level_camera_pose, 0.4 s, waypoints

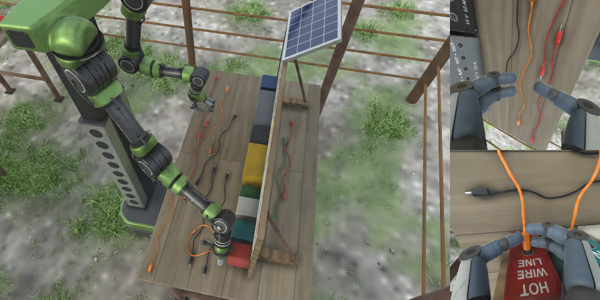R -6 1349 388, 1 99 10, 14 -10 99, 5, tips 0 -10 128, 12 10 130, -12 14 131. L -91 1276 1101, 37 92 -10, -91 39 17, 24, tips 0 21 129, 12 -20 131, -12 -20 130. Base. Camera 2248, 0 83 56, 100 0 0
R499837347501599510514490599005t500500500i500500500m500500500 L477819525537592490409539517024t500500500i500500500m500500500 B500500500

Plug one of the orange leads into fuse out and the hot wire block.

R501837346502599510514490599000t500512493i500491495m500489494 L477819525537592490409538517025
